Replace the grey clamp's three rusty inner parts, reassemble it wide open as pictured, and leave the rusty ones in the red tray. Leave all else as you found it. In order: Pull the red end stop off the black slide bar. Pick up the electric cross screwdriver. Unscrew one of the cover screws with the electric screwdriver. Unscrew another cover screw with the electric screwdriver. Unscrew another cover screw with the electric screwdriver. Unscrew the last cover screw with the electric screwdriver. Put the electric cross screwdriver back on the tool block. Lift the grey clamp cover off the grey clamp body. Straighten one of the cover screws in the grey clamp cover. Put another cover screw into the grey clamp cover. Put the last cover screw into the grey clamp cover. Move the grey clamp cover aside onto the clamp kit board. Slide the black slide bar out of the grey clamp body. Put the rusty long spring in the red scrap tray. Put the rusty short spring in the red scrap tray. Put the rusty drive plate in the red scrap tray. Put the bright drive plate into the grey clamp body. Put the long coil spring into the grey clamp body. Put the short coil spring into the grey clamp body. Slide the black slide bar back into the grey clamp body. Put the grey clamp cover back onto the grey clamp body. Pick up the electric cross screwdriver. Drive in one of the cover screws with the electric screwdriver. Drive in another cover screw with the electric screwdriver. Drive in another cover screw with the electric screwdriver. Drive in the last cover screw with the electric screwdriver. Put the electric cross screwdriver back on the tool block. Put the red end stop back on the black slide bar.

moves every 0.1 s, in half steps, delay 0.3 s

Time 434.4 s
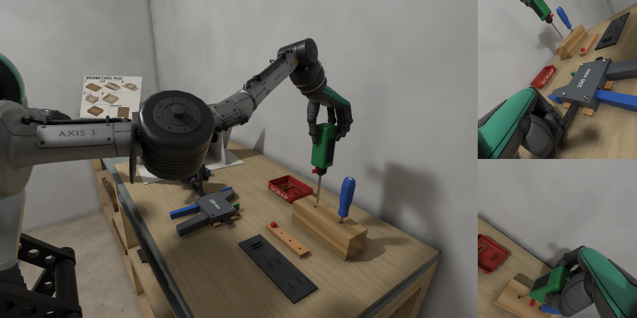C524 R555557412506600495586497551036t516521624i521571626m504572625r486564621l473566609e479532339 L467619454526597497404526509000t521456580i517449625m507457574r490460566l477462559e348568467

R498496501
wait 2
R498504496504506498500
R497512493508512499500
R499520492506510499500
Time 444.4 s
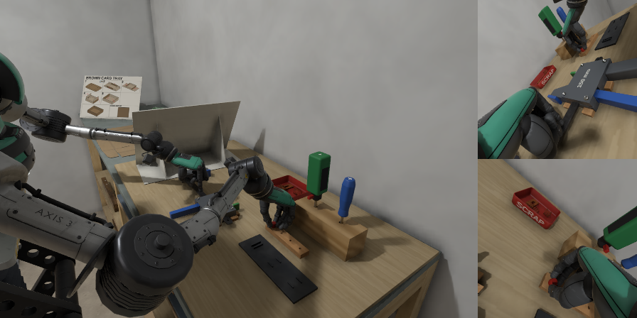C524 R526618407500600500585500553007t516536624i522560626m504555626r487552622l473553610e472565315 L467619454526597497404526509000t521456580i517450625m507457574r490460566l477462559e348568467

R496472500t501512496m500495498
R477474503
R452478506 Li499496501
R423488508500500500500
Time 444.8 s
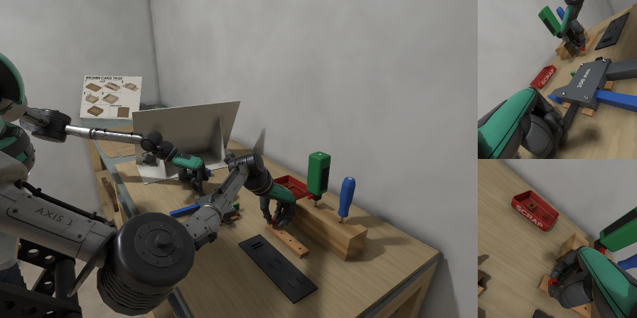C524 R526615407500600500585500553007t516536624i522560625m504555626r487552622l473553610e473564315 L467619454526597497404526509000t521456580i517449625m507457574r490460566l477462559e348568467

R403496513t501514495
R401500513t501516494i499489496m500494497e491516495 Li499497500
R411502511t502518493i499488496e491512500
R440514507
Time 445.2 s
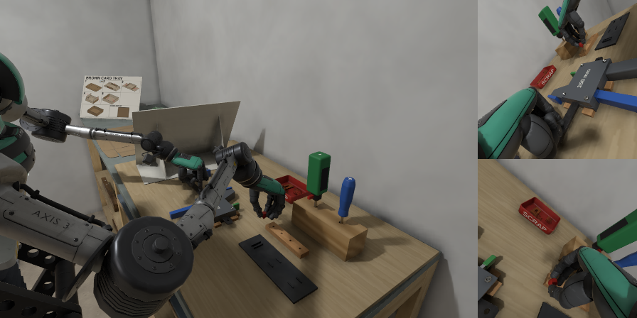C524 R517610408501600500585499553007t516536624i521560625m504555626r487552622l473553610e472565313 L467619454526597497404526509000t521456580i517449625m507457574r490460566l477462559e348568467

R469520505t502517494 Li499498500
R488518503t501514496i499489497
Rt501511497i499490497m501496498
hold
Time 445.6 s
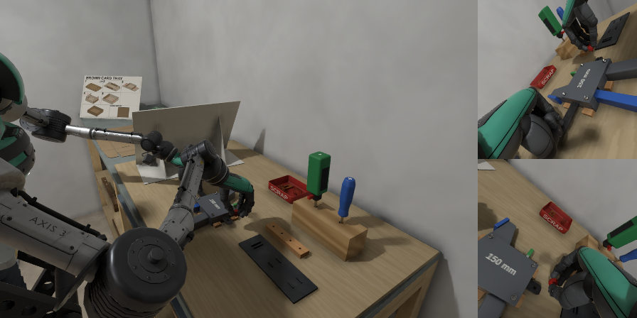C524 R499611410501600500585499553006t516537623i521561626m504555625r487552622l473553610e470568312 L467619454526597497404526509000t521456580i517450625m507457574r490460566l477462559e349568467

hold
R492504506t501512496i499491497
R483506510 Li499497500
R484508509
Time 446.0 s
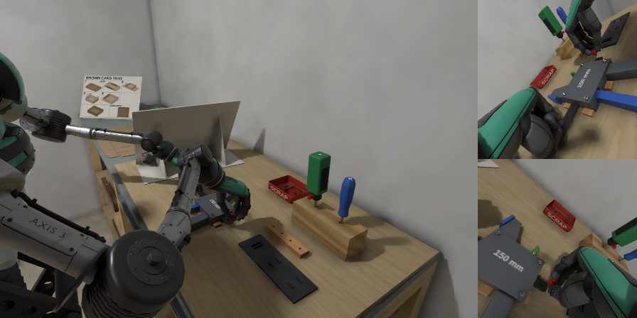C524 R498614411501600500585500553006t516536624i521561626m504554625r487552622l473553610e470569312 L467619454526596497404526509000t521456580i517450625m507457574r490460566l477462559e349568467

R494506505
R498508501 Li499496500
R500510500
R500514500
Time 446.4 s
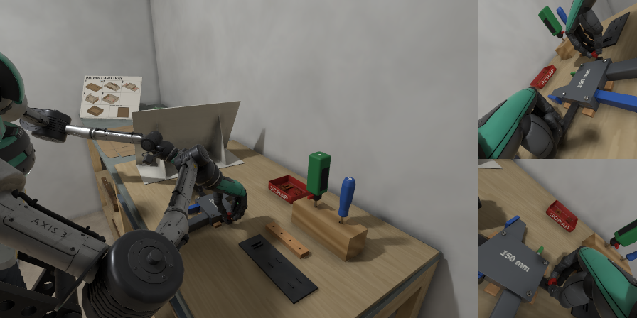C524 R495615412501600500585500553007t516536624i521561626m504554625r487552622l473553610e469570314 L467619454526596497404526509000t521456580i517450625m507457574r490460566l477462559e349568467

R500518500t501514495i499490496
R500518500t501516494i499489496
Rt501519493i499488496m500496499
hold
